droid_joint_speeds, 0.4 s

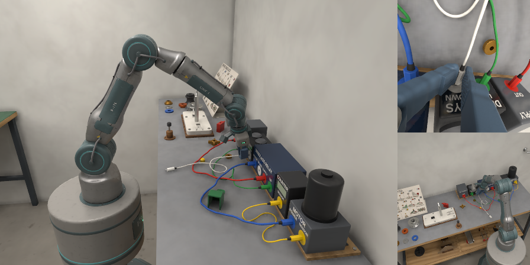R joints -6 22 105 28 42 -22, 592 133 48, 20 34 -92, -17 94 31, 11. Torso joints 37. Base. Camera 425 -893 586, -2 92 -40, 100 2 0

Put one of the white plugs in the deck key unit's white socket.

[0.00, 0.08, -0.12, -0.02, 0.04, 0.04, 0.92, 0.000, 0.000, 0.000, 0.000]
